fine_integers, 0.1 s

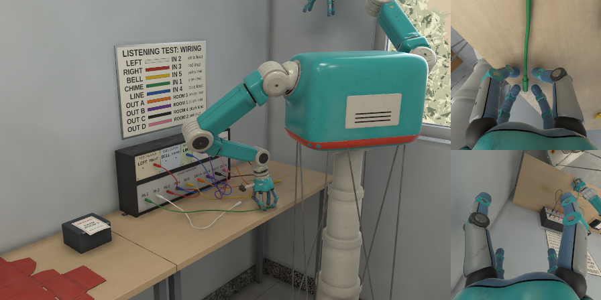R 480 -90 1518, 14 10 -98, -17 98 7, 126, tips 0 -73 123, 72 0 123, 0 72 123, -72 0 123. L 190 235 775, 3 -18 -98, 61 78 -13, 31, tips 0 22 123, 22 0 123, 0 -23 123, -22 0 123. Base. Camera -1316 776 1485, 93 -23 -29, -24 -97 -1
48020,-8965,151750,-2398,29772,1295,12610,0,-7257,12321,7237,0,12328,0,7240,12327,-7238,0,12328,19006,23516,77517,9751,28888,-2514,3090,0,2177,12287,2204,0,12295,0,-2253,12288,-2242,0,12307,0,0,0

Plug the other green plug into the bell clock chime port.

48044,-8972,151738,-2397,29774,1295,12610,0,-7253,12323,7235,0,12329,0,7235,12329,-7235,0,12329,18929,23450,77093,9741,28895,-2527,3182,0,2260,12334,2177,0,12302,0,-2213,12284,-2171,0,12302,-21,12,4
